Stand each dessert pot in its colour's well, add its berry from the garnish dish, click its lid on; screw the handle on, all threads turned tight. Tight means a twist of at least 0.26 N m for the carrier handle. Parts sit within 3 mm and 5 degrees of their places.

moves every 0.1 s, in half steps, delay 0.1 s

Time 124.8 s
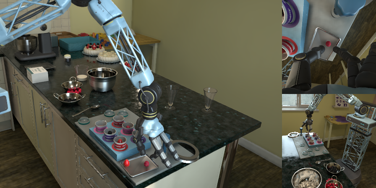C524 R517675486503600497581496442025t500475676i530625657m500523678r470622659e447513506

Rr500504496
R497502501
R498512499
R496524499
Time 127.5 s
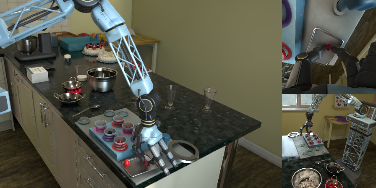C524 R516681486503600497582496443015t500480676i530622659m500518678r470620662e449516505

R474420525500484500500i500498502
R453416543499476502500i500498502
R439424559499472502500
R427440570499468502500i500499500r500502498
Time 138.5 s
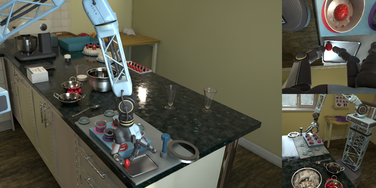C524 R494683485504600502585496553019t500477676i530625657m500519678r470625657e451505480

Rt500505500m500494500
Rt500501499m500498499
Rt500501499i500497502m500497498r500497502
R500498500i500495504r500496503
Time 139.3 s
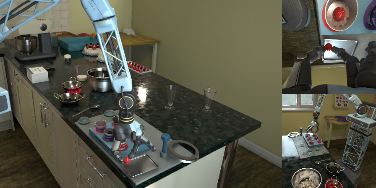C524 R494675486504600502583496555015t500479676i530620661m500517678r470619662e446499480

R488416564500474500500e441440537
R483432585500468500500e447454543
R480450599497466501500e458468547
R480464605497466501500e466480550
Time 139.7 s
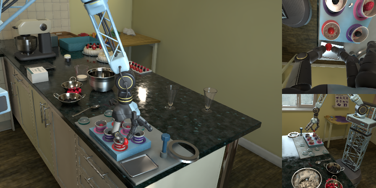C524 R491660502504600503570495571015t500479676i530618663m500517678r470618663e435488488

R479476609499464502500e474490550
R478486611500464500500
R478494613500464500500
R478500613500464500500
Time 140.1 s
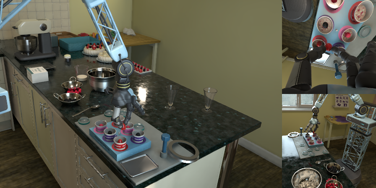C524 R486657525503600503550496586015t500479676i530618663m500517678r470618663e430487499

R478504611502464501500
R478508611502462501500
R480512607500462500500
R480518599500464500500
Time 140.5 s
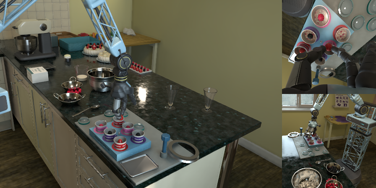C524 R482658547501600503525496597015t500479676i530618663m500517678r470618663e429492509

R485518575500472500500
R491516544500480500500
R498508518
hold
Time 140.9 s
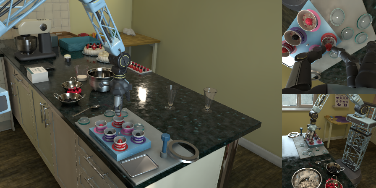C524 R480661559501600503510497599015t500479676i530618663m500517678r470618663e430496515

R500500500502500501500
hold
hold
R501510496
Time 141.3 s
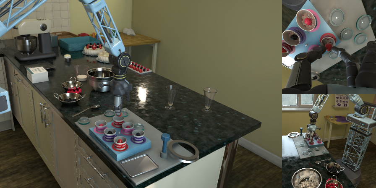C524 R480661559501600504510496599015t500479676i530618663m500517678r470618663e430496514

R499522496
R499528496
R501524498
R502516501
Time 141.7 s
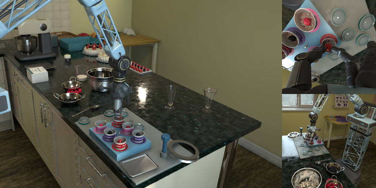C524 R480666558500600504510496599015t500479676i530618663m500517678r470618663e432499515

R500512500
hold
hold
hold
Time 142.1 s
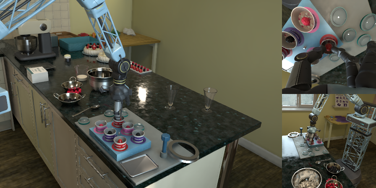C524 R480668558501600504510496599015t500479676i530618663m500517678r470618663e433500516

hold
R500500500500498500500m500499500
Rt500501500
Rt500499500m500501500
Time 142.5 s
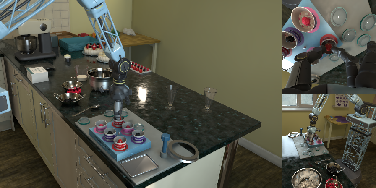C524 R480668558501600504509496600015t500479676i530618663m500518678r470618663e433500516

hold
Rt500498500m500501500
R500498500t500498500m500502500
R500492500t500497500m500502500
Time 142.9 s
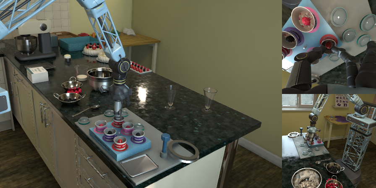C524 R480668558501600504509496600017t500478676i530618663m500519678r470618663e433500516

R500484500
R500478500t500499500i500502498m500502500r500502498
R500478500i500504496r500504496
R500486500i500505495r500505495
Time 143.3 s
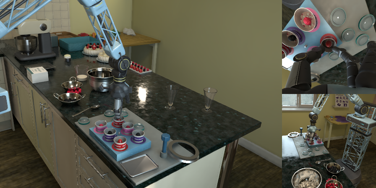C524 R480664558501600504509496600021t500476676i530619661m500521678r470619661e431497515

Ri500505496r500505496
hold
hold
Rt500497501i500499501m500504501r500499501
Rt500481506i500491507m500520505r500491507
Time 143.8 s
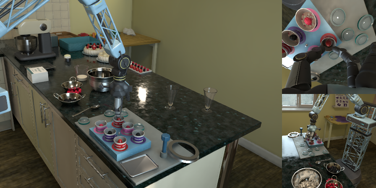C524 R480663558501600504509496600023t500476676i530624657m500522678r470624657e431497515

Rt500461507i500479515m500539505r500479515
Rt500443502i500472518m500557501r500471518
Rt500449496i500474514m500551495r500474514
Rt500465494m500534494r500484508
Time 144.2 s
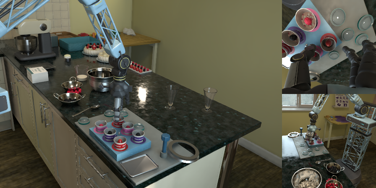C524 R480663558501600504509496600125t500427682i530598675m500575682r470598675e431497515

Rt500480494
Rt500489496i500498501
hold
R500494506500502500500t500501499i500495501m500497500r500496501
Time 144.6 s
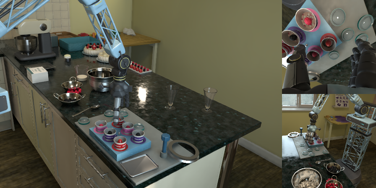C524 R480663558501600504509496600152t500408676i530591678m500590678r470591678e431497515

R500486517500510500500t500506499i500491500m500493499r500492500
R501484539498520499500t500510500i500489500m500490500r500490500
R503492565498530499500t500511499i500490499m500490499r500490499
R503506588498534499500t500509500i500490500m500490500r500490500
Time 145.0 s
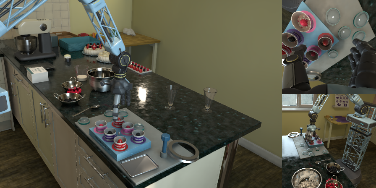C524 R480661565501600503522497598139t500417676i530579678m500580678r470580678e428498520

R506516597498538499500t500508500i500490500m500490500r500489500
R506524599497540501500t500507500i500489500m500489500r500489500
R505530601497540501500t500507500i500488500m500489500r500489500
R506540599498538499500t500507499i500488500m500488500r500489500
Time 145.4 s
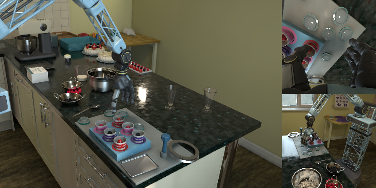C524 R482665586500600501548499588117t500426677i530566678m500567678r470567678e424508536

R505548595498536499500t500507499i500488500m500489500r500489500
R503552575500532500500t500508499i500489500m500488500r500488500
R503550547501524498500t500509500i500489500m500488500r500488500
R504536520501514498500t500510500i500488500m500488500r500488500
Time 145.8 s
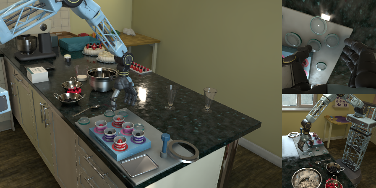C524 R482675601500600499567501574095t500434676i530552678m500553678r470553678e421523548

R500516506t500510500i500488500m500488500r500488500
Rt500511500i500495500m500490500r500490500
Rt500510500i500495500m500495500r500495500
Rt500510500i500496500m500496500r500496500
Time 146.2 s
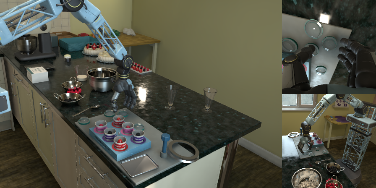C524 R482677602500600499568500573072t500446676i530543678m500541678r470541678e421525549

Rt500511500m500498500
Rt500501500i500499500m500499500r500499500
Rt500501500i500499500m500498500r500498500
Rt500501500m500499500r500499500
Rt500505500
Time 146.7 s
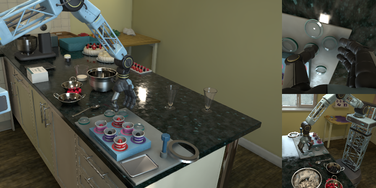C524 R482677602500600499568500573064t500452676i530540678m500539678r470539678e421525549

R502502501
R502514501t500505500
R502528501t500501500i500499500
R503534499t500501500i500499500
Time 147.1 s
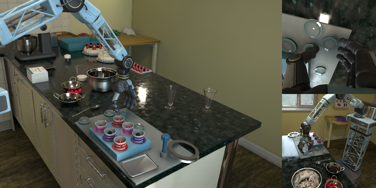C524 R483680602500600499568500573059t500457676i530539678m500539678r470539678e422527550

R501530498t500502500i500501500
R500516500i500501500
hold
hold
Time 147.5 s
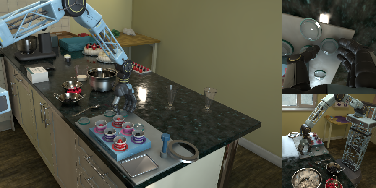C524 R483684602500600499568500573058t500458676i530540678m500539678r470539678e423530550

hold
Rt500502500i500498500m500498500r500498500
Rt500505500i500495500m500495500r500494500
Rt500509500i500491500m500491500r500491500
Rt500511500i500489500m500489500r500489500
Rt500506500i500495500m500495500r500494500
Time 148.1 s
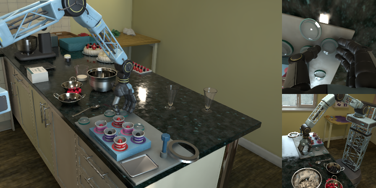C524 R483684602500600499568500573044t500465676i530532678m500532678r470531678e423530550

Rt500501500i500495500m500499500r500496500
R500502500t500503499i500500499m500497499r500500499
Rt500506498i500499499m500495498r500499499
R500498500t500507498m500495499r500498499
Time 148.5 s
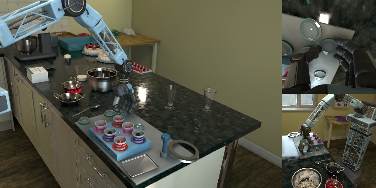C524 R483684602500600499568500573042t500466676i530529677m500532678r470528678e423531550

R501482498i500499500
R503462492m500494499
R505440474m500493498
R506428451i500499500
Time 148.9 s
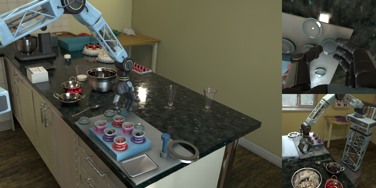C524 R483678600500600499568500573041t500468675i530528677m500533679r470526677e422525548

R512430430
R515440414502500501500
R516454404
R516462400501500498500
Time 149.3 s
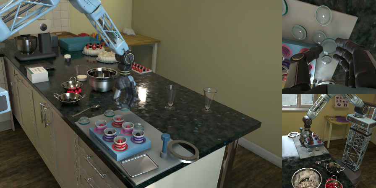C524 R486665584501600501568499573040t500468675i530527677m500532678r470526677e423509537

R515470397
R515476397500500500500
R518484394500500500500
R518490394
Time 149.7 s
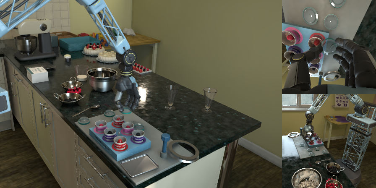C524 R489660563502600501568497573040t500468675i530527677m500532678r470526677e426500525

R516496398500500500500
R514502405
R513512426
R508518452500500500500
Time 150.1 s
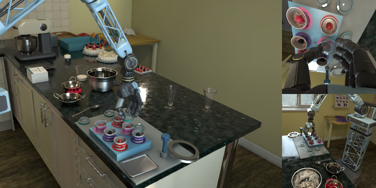C524 R492660544503600502568497573040t500468675i530527677m500532678r470526677e431496514

R503516480
R500506494
hold
hold
R497508501
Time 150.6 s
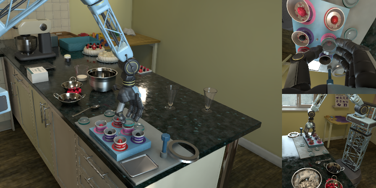C524 R493662541503600502568497573041t500468675i530527677m500533678r470526677e432497512

R496516499
R496520499
R500518500
R500520500
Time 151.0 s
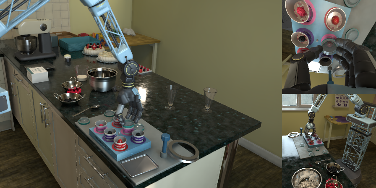C524 R492665540502600502568497573041t500468675i530527677m500533678r470526677e434499513

R500522500
R500522500
R498526499
R498526499500500500500
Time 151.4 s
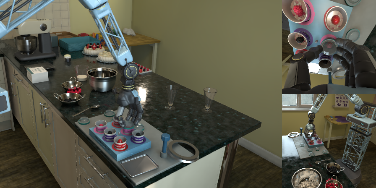C524 R492668541503600502568496573042t500468675i530527677m500533678r470526677e435500513

hold
hold
R498510499t500505500m500493500
R498498499t500501500i500503500m500496500r500503500
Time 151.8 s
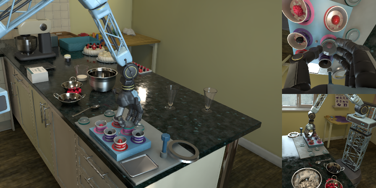C524 R492668540503600502568496573042t500469674i530527677m500534677r470526677e434500513

R500498500t500494501i500508501m500501500r500509501
Rt500490501i500511501m500505500r500512501
Rt500490501i500510501r500511501
Rt500492501i500506500m500505500r500506500
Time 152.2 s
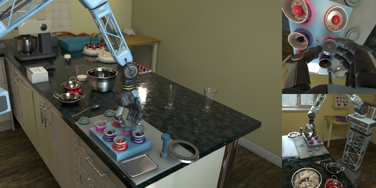C524 R492667540503600502568497573050t500463675i530535678m500536678r470535678e434500513

R500498500t500496500m500502500r500503500
R500496500t500499500
R500482500
R495466502
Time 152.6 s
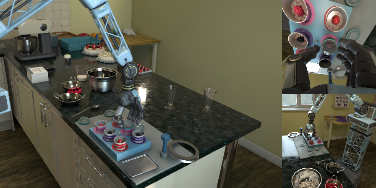C524 R492667540503600502568497573058t500458676i530539678m500539678r470539678e434499513

R476456519
R453458537499500502500
R434476555e448476541
R425494563497500501500e447488554
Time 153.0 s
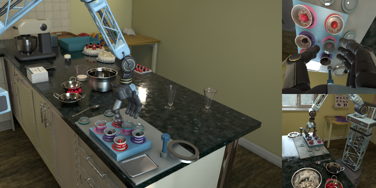C524 R486659545502600502568497573058t500458676i530539678m500539678r470539678e426493516

R418512565
R420520565497500501500
R421532562
R427542559497500503500
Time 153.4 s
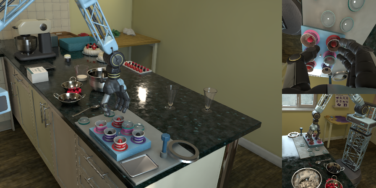C524 R470661559502600501568498573058t500458676i530539678m500539678r470539678e417493528

R435556552
R450562542
R469560523
R488546511
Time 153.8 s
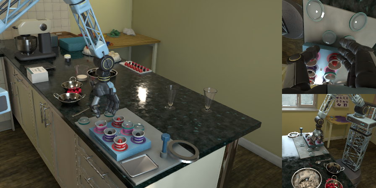C524 R457673569501600499568500573058t500458676i530539678m500539678r470539678e414501538

R499526502
hold
hold
hold
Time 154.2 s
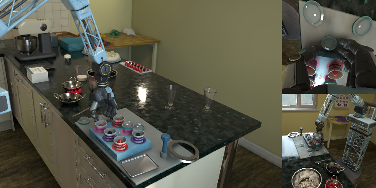C524 R457677569501600499568500573058t500458676i530539678m500539678r470539678e416504539

R498514499
R498528499
R498534499
R500530500
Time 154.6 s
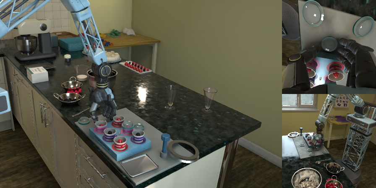C524 R457681569501600499568500573058t500458676i530539678m500539678r470539678e417507541

R498518499
hold
R500500500
hold
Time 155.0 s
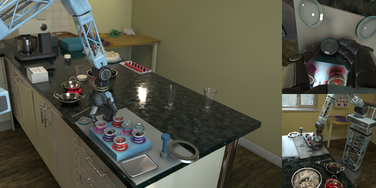C524 R457684569501600499568500573058t500458676i530539678m500539678r470539678e418509541

Rt500502500i500498500m500498500r500498500
Rt500505500i500495500m500495500r500495500
Rt500509500i500491500m500492500r500491500
Rt500511500i500489500m500489500r500489500
Rt500503500i500499500m500499500r500499500
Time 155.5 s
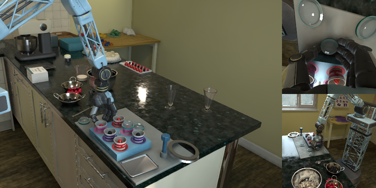C524 R457684569501600499568500573044t500465676i530532678m500533678r470532678e418509541

Rt500505498i500499499m500498499r500498499
R500498500t500505498i500500499m500497499
R500480500t500506498i500497499m500495499r500497499
R501458498t500504499m500494499
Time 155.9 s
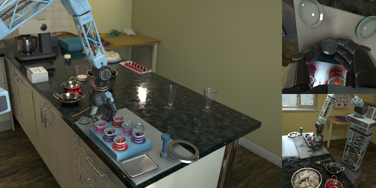C524 R457683569501600499568500573043t500468675i530530677m500534678r470530677e418508541

R501428490i500498500
R500410477t500503500
R503412450502500501500
R504430421503500499500
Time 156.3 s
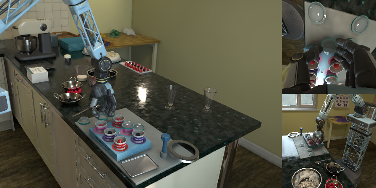C524 R457667565501600500568499573042t500468675i530529677m500533678r470529677e413495533

R507456401503500499500t500504499r500499500
R508478399503500499500
R505498419
R504510444501500498500
